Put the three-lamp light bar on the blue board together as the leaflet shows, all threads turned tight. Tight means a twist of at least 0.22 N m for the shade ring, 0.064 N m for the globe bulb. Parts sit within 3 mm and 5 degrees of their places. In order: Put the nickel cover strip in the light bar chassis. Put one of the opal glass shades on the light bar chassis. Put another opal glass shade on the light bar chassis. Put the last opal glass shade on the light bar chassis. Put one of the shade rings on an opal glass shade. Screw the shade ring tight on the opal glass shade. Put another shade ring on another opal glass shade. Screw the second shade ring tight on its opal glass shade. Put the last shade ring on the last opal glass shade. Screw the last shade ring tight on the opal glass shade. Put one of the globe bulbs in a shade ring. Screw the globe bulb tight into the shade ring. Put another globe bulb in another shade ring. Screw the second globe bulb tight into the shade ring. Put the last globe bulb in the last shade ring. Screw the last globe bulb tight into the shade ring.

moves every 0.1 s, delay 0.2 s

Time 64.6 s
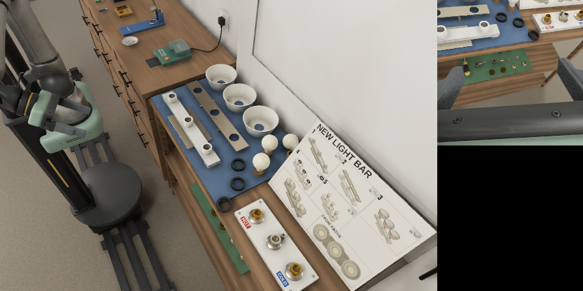C551 R409654393584554507523476406110e345595474

hold
R502501502497498500500
R505504506492496501494
R511507511484492502500
R517510517476487502495
R525514519469483503500
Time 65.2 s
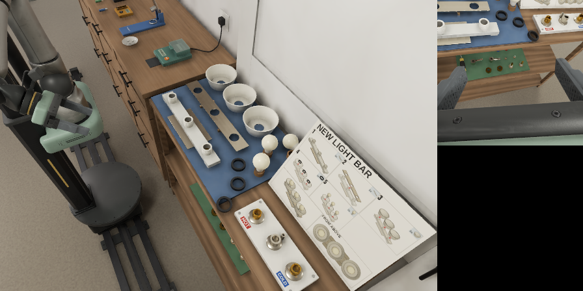C551 R411655395583555506527468409104e345595475

R533516518465480504495
R540516516464478505500
R543516515464477506495
R544516516464477507500
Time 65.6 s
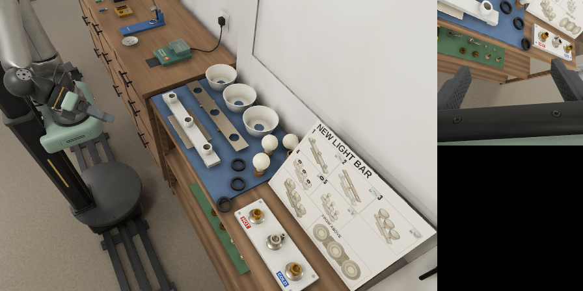C551 R424662403579561500551434445094e343595480

R545516517466477507495
R545515518467477508500
R544515519468477508496
R543515521469476509500
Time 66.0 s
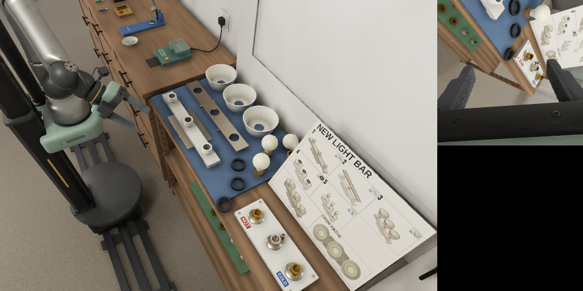C551 R444669410573568493568427506084e345595478

R542515523469476510495
R539514524471477509500
R535513524473478509500
R532513524475478510496
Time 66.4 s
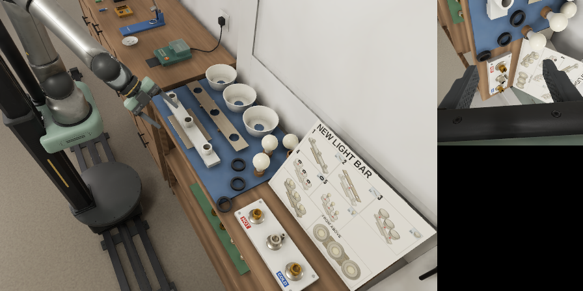C551 R463676420567573485564454562075e353595473

R529513527475477511500
R527513528474477511500
R526514530473475513500
R524515533472473515500
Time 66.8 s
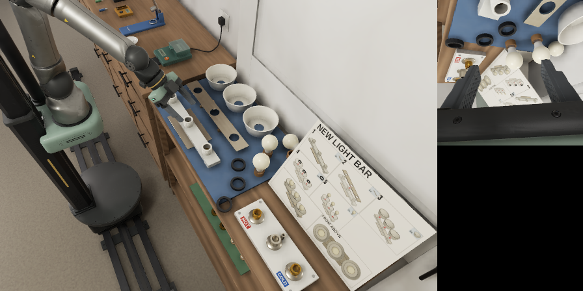C551 R477682431562576478540493591071e362597469

R520515534472472516500e526507503
R517515535472471517500
R514515534473471518500
R510516535474470519500
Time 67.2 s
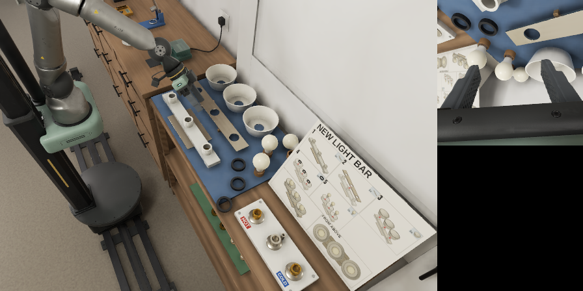C551 R487688446555578470496538592071e374599470

R506516534475470519500
R504515533475470520500
R502515532476470521500
R501516530477471522500
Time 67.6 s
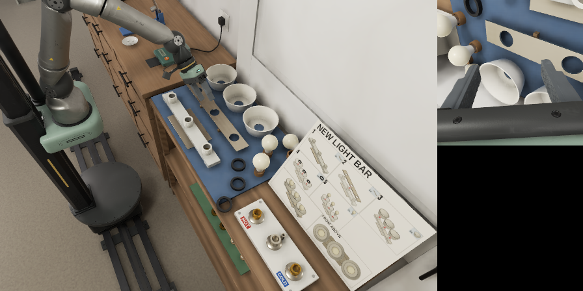C551 R491695461547580462444560557071e384603473

R500516530478471523500
R501516529479470524500
R502515526480471524500
R504514525482473523500e525517506
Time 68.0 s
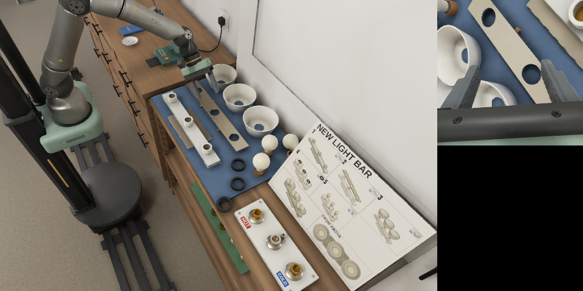C551 R491702475539580453411545503071e394608477

R505512520486478519500
R506509514490483514500
R505505510493489510500
R504503507495493507500
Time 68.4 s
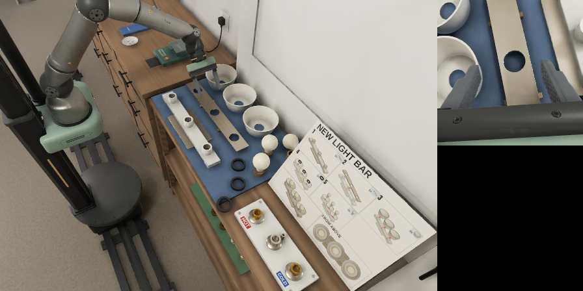C551 R493708485532578447409510461071e404615480

R503502503
hold
R500500500
hold
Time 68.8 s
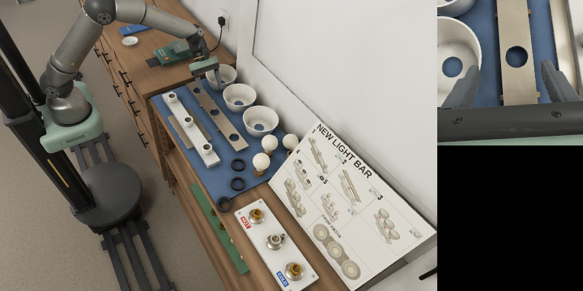C551 R495709487530578445412500452071e408618482

hold
R500504498
R500511496
R500522491500499500500
R500531487
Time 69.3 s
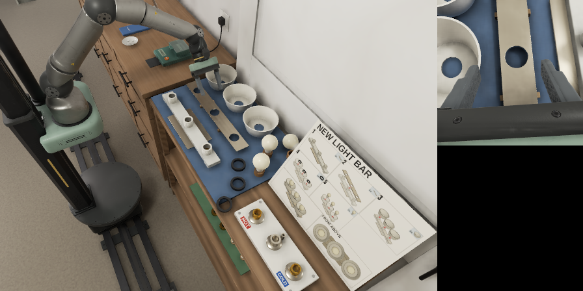C551 R495710487530578445412500452071e408618482

R503534485
R505531485
R506525486
R505518489
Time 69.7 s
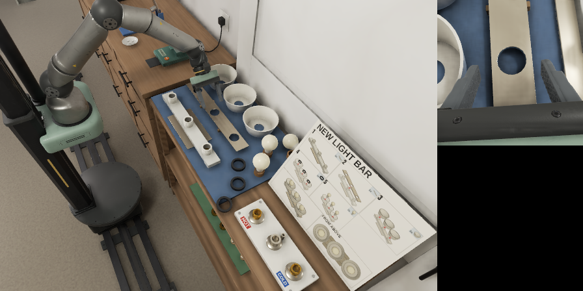C551 R496724481531578445413500451071e413622481

R504511493
R502507496
hold
hold
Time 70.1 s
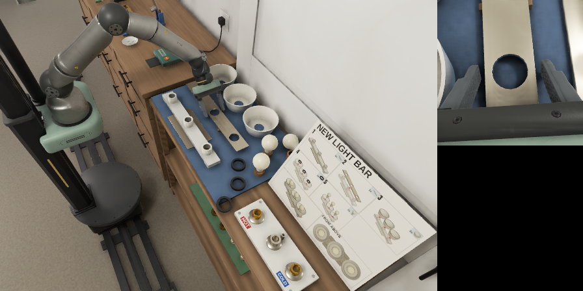C551 R498731477531578445413500451071e417626480

R500500500
hold
R500500500500500500474
hold
hold
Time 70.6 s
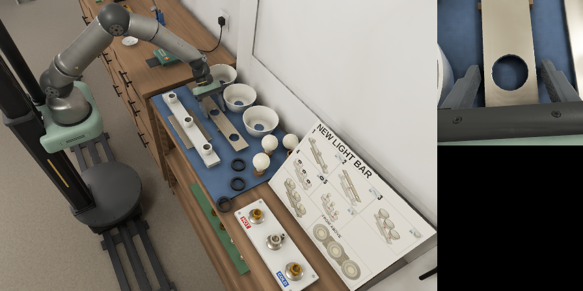C551 R498732477531578445413500451071e417627480

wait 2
R499495499
R498489498e495494494
R495478497
R491469495
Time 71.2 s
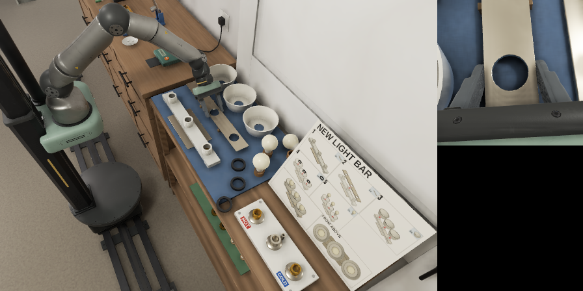C551 R498731477531578445413500451057e417627480

R484466489
R476469482
R468480476
R463491473
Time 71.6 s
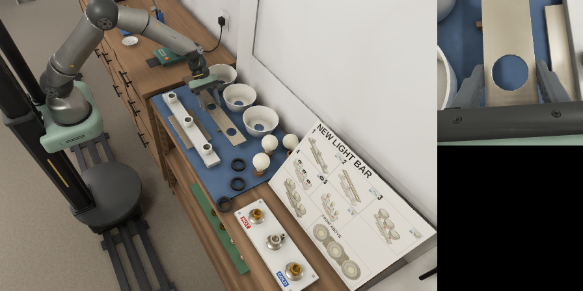C551 R493719474531578445413500451057e409619477

R464500473
R468504477
R477509483
R487511491
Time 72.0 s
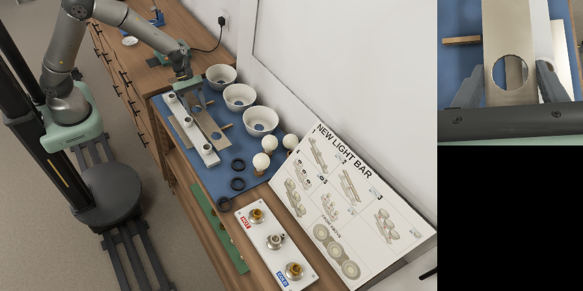C551 R478714463531578446413501451057e395609474

R495510497
R498507499
hold
R500500500
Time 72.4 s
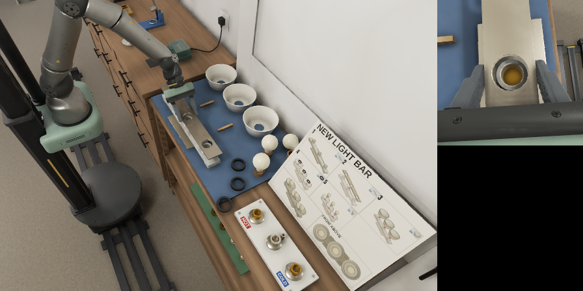C551 R471719458531578445413500451057e393607473

hold
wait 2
R500501501
R500502501
R500503500
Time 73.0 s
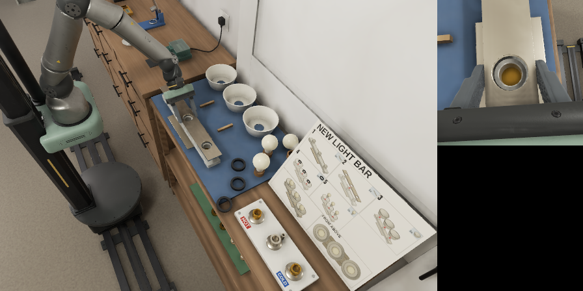C551 R471720458531578445413500451057e394608473

R500504500
R500505501
R500505501e504504497
R500505500
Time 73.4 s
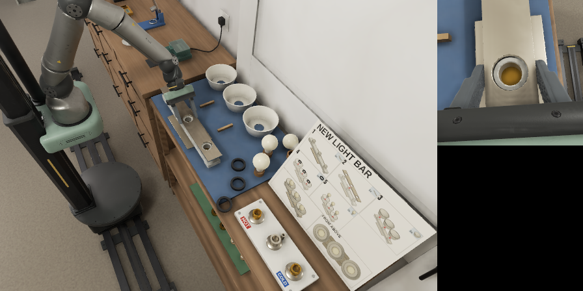C551 R471721458531578445413500451057e395608473

R500505499
R500505500
R499505500
R499505500
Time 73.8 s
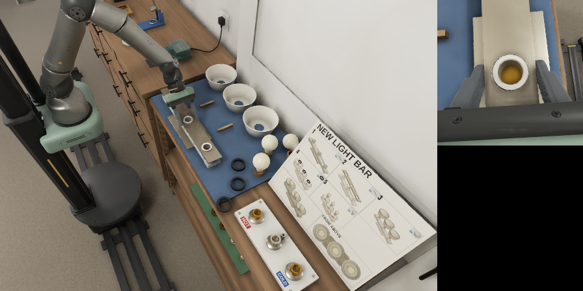C551 R471724458531578445413500451057e397610472

R500504500
R500505500
R500505500
R500504501
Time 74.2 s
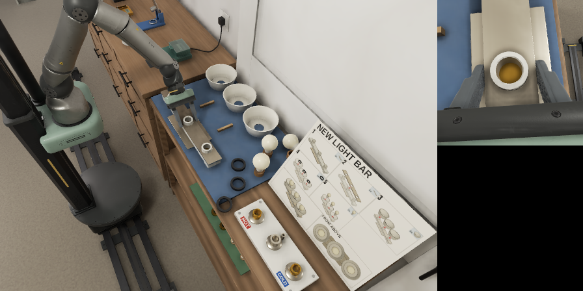C551 R471727458531578445413500451057e398611473

R500503501
hold
hold
R500499500
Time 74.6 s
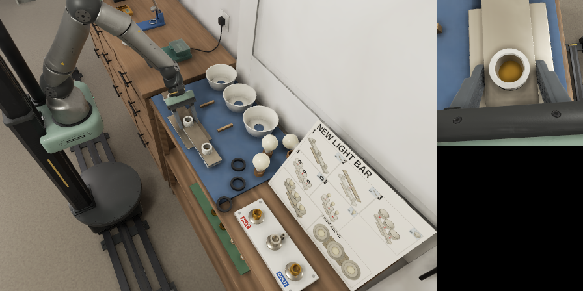C551 R471729458531578445413500451057e400612473

hold
hold
hold
R500500500500500500515
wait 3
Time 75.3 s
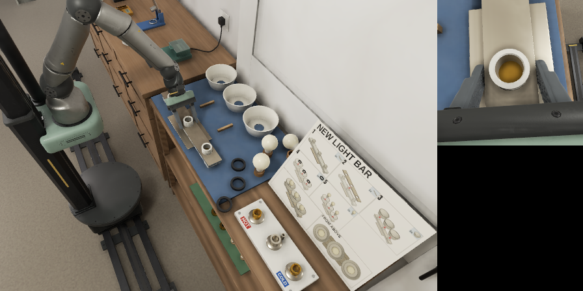C551 R471729458531578445413500451071e400612473

R500499500
R499495501
R499488502
R499477504
R500470509501498500486
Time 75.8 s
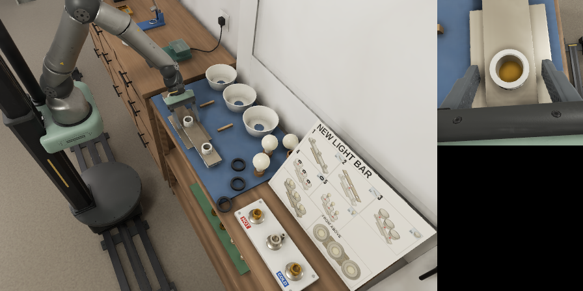C551 R471727458531578445413500451072e399611473

R505473524504493500500
R511481538506489499477
R515488545507487498500
R516492548508485497491
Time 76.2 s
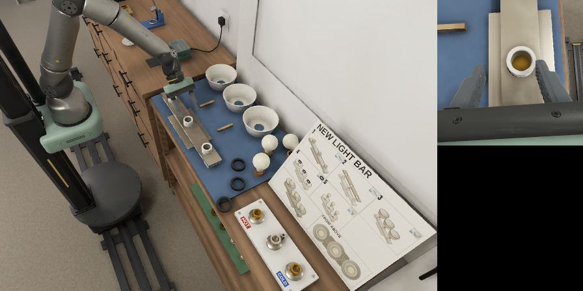C551 R473715466535580451416503445045e391606474

R517493549508484496500
R516492549508485495500
R516492549507485495500
R516492548506485494500
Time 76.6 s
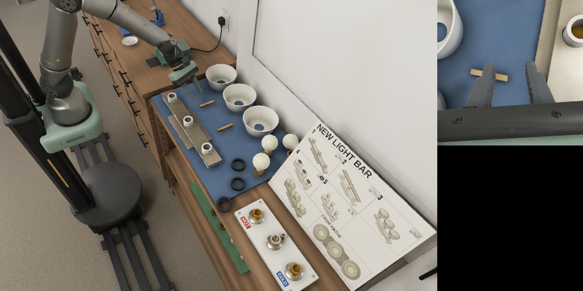C551 R480712487548582470431514428035e389605476

R515493544506486494500
R512494537505489495500e505502502
R508496527503492496500e504502501
R506497517502494497500
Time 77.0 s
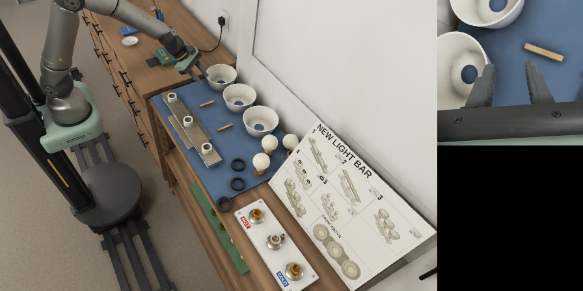C551 R487708507560580488450526418035e390606479

R503498510501496497500
R502499506
hold
hold
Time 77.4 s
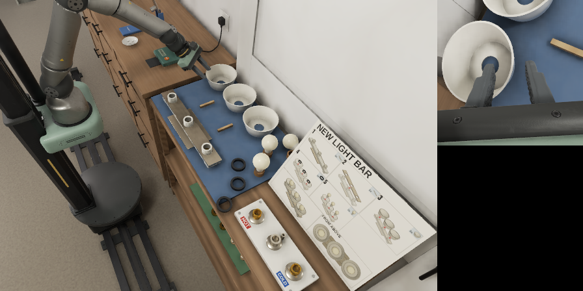C551 R489707515564577495458530414035e391606479

R500501500
R502505500
R505510499
R510518499
R514526499
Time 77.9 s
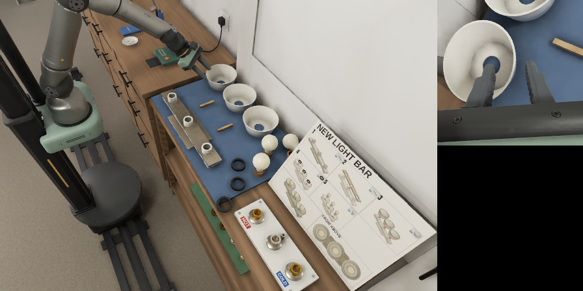C551 R489708515564577495458530415035e392607480

R516528499501500500500
R516525499
R514519499
R510513499
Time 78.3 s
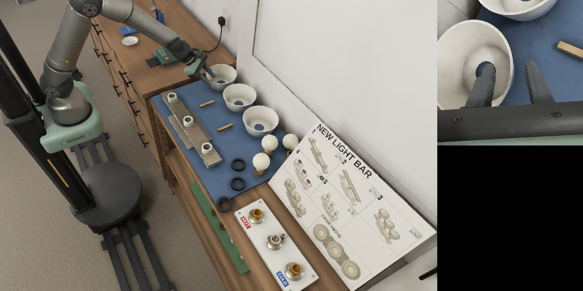C551 R495718515564577496458530415035e401612481

R506507499
R504504500
hold
hold
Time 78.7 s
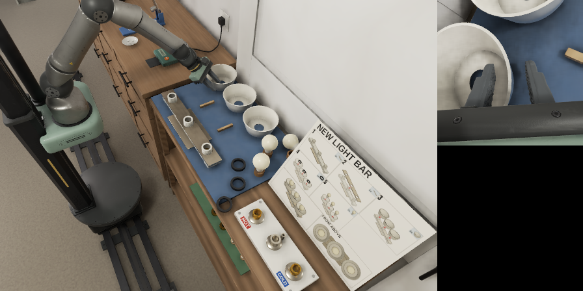C551 R500724514564577496458530415035e407617482

R500500500
hold
R500500500500500500465
hold
hold
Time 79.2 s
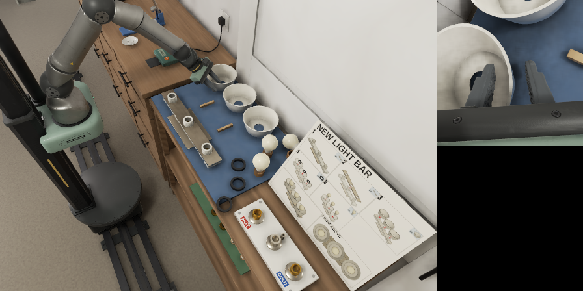C551 R500725514564577496458531415035e407617482

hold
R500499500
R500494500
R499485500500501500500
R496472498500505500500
